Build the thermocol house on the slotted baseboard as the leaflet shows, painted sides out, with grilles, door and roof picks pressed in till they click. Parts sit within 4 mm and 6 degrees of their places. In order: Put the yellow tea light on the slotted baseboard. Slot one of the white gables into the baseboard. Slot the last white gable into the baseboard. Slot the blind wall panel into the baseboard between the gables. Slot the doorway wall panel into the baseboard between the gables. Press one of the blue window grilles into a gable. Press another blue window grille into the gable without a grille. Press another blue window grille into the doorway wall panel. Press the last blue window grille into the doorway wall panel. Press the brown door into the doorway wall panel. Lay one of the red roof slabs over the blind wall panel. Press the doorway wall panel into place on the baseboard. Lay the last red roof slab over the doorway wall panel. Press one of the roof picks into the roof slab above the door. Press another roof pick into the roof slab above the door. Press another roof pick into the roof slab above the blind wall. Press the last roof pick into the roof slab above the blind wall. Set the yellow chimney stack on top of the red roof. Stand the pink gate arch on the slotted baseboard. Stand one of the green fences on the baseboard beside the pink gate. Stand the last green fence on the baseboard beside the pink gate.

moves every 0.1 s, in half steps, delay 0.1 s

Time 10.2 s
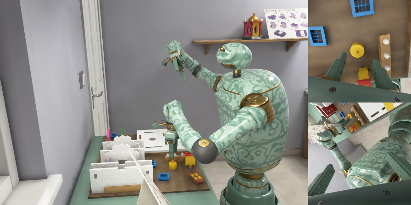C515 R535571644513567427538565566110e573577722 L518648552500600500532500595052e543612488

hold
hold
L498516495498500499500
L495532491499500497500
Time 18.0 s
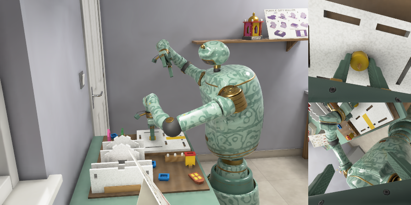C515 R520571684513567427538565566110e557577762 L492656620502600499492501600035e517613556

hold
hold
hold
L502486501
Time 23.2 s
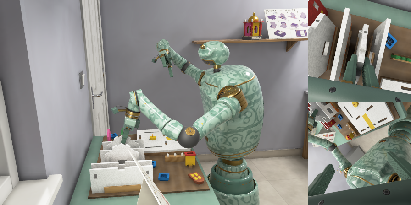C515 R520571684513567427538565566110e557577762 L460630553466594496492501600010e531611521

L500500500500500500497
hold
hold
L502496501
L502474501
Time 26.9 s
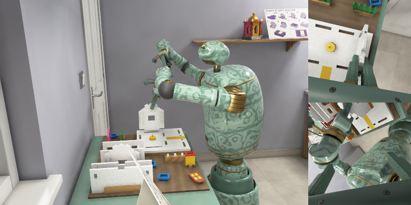C515 R519571684513567427538565566110e557577762 L491619647467594495492502600007e514574579

L503498499
L501500498
L498508499503500499500
L496516500504500500500
L496524498504500500500
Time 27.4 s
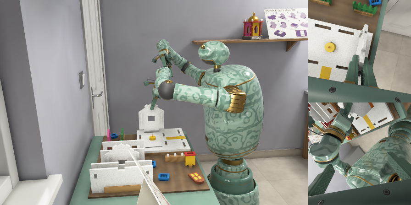C515 R520571684513567427538565566110e557577762 L491621647467594497492501600007e513576578

L499526497
L502516501
hold
hold
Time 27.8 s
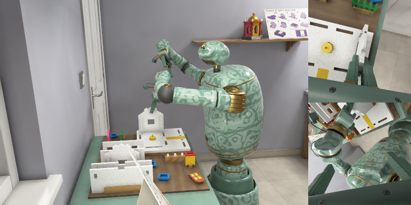C515 R519571684513567427538565566110e557577762 L491625646467594498492499600007e513579577

hold
L501500498500500500515
hold
hold
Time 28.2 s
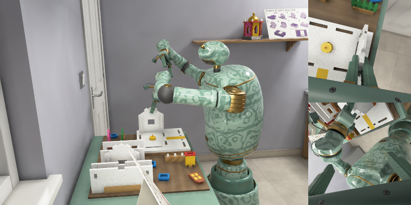C515 R520571684513567427538565566110e557577762 L491625646467594498492499600022e513579577

hold
L502494501
L507480499
L513466499e503480499
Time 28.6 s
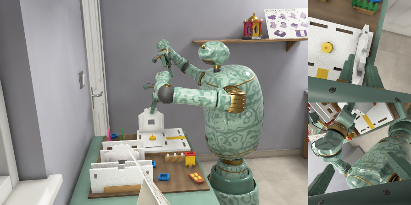C515 R519571684513567427538565566110e557577762 L491625646467594498492499600022e513579577

L518454499
L520450500
L518454499
L513466499
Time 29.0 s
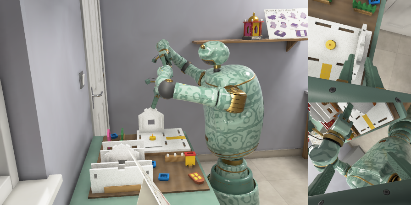C515 R520571684513567427538565566110e557577762 L495615647467594498492499600022e514570577

L507482499
hold
hold
hold
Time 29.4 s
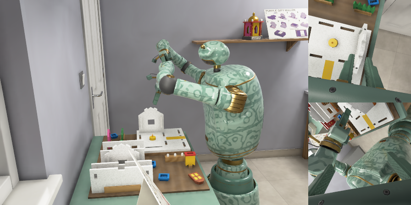C515 R520571684513567427538565566110e557577762 L496611646467594498492499600022e515568577

hold
B500498500
B500491500
B499480500
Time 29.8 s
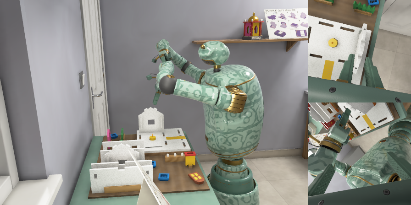C515 R520571684513567427538565566110e557577763 L496611647467594498492499600022e515568579

B498470500
B498463499
B499463499
B499469500
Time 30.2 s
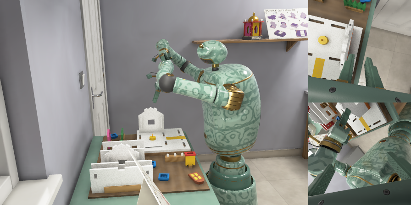C515 R519571699513567427538565566110e557577778 L496611661467594498492499600022e514568594

B499480500
B499491500
hold
hold
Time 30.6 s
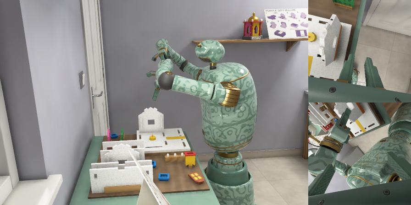C515 R519571706513567427538565566110e557577784 L496611669467594498492499600022e514568599

hold
hold
hold
hold
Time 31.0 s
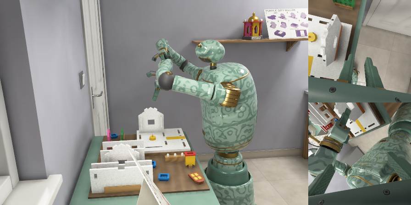C515 R519571706513567427538565566110e557577784 L496611669467594498492499600022e514568599

L497492477501500498506
L493484453499500497500
L489476427500500496500
L485470412501500494500e503490416
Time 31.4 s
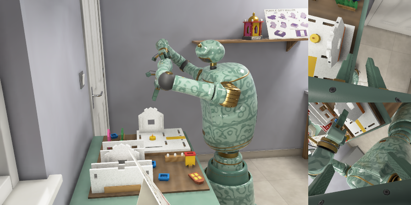C515 R519571706513567427538565566110e557577784 L494609662468595498492499600028e514566590

L482470404500500491500e507496411
L480472399497500492500e513496414
L480474399497498492500e517500413
L479478401500498491500e520506417
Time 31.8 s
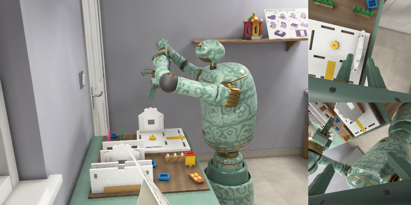C515 R519571706513567427538565566110e557577784 L491603640473596499492499600028e517565570

L475482399500500491500e523506425
L473484398497500492500e526508428
L476486402497500492500
L475490410499500493500
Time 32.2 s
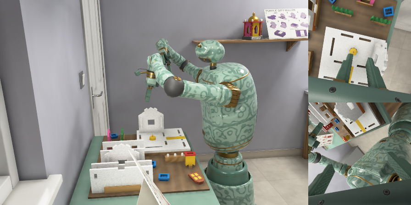C515 R519571706513567427538565566110e557578784 L486599618479598499492500600028e522567554

L477492424498498495500
L483496435498498495500
L479496429498500495500
L475498414498500495500e520516465
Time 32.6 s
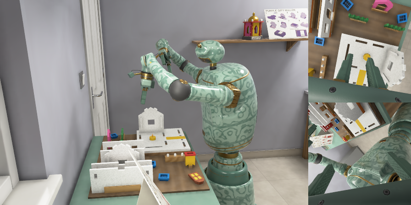C515 R519571706513567427538565566110e557578784 L481598602484599499492500600028e527569546

L473500404499498493500e520524465
L472502402499500493500e521520468
L471506399499500493500e521504472
L470508401499500493500e519502478
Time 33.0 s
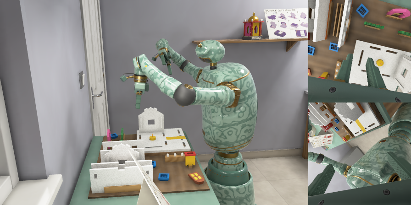C515 R519571705513567427538565566110e557577784 L475598580489599499492500600028e532572539

L470512401499500493500
L470514401499498493500
L472518402499498493500
L472520402498500495500e497510501
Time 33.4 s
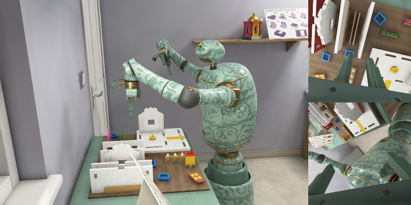C515 R519571706513567427538565566110e557577784 L468601558495600499491500600028e533574537

L472522402498500495500e487506509
L472526406498500495500
L477540419498500495500
L482550437498500495500
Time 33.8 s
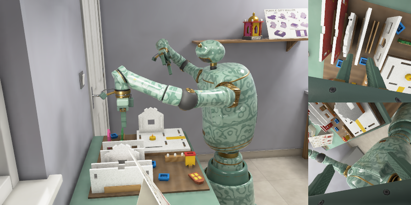C515 R519571706513567427538565566110e557577784 L463607537500600499492501600028e530577540

L490550465
L494542489
L498522499
hold
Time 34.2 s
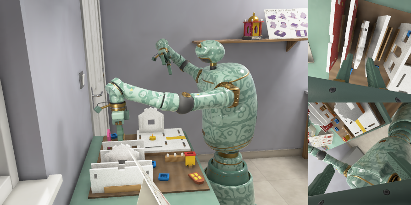C515 R519571706513567427538565566110e557577784 L461617530502600499492501600028e528581541

hold
hold
L503516503501502503500
L505534502503502503500
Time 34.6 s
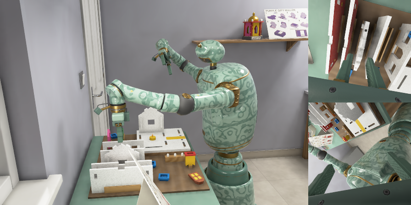C515 R519571706513567427538565566110e557577784 L461618530501600499492502600028e529582541

L506540501
L504540502504500502500
L502536501502500501500
L500530500
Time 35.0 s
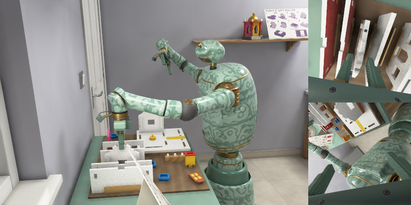C515 R519571706513567427538565566110e557577784 L462628530500600500492500600028e532588537

L500518500
hold
hold
L502498501500500500497
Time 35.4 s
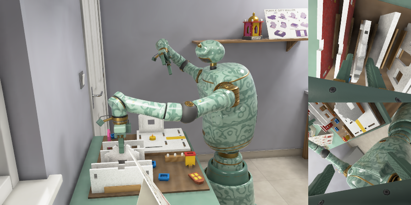C515 R519571706513567427538565566110e557577784 L461630530500600500492500600028e532589537

hold
L500498500500500500497
hold
L502498501500500500497
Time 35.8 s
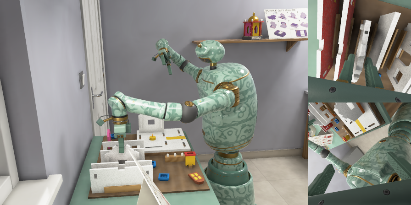C515 R519571706513567427538565566110e557577784 L461630530500600500492500600022e531589537

hold
L501500498500500500497
hold
L502498501500500500497
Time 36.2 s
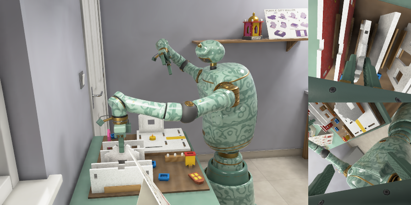C515 R519571706513567427538565566110e557577784 L461630530500600500492500600016e532589537

L502498501
L500498500500500500497
hold
L502500501500500500497
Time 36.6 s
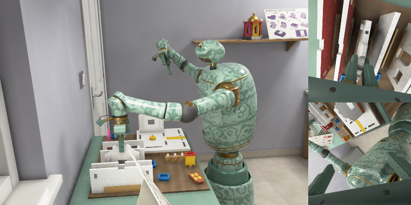C515 R519571706513567427538565566110e557577784 L461630530500600500492500600010e531589537

hold
L503496499
L500482500
L500464500
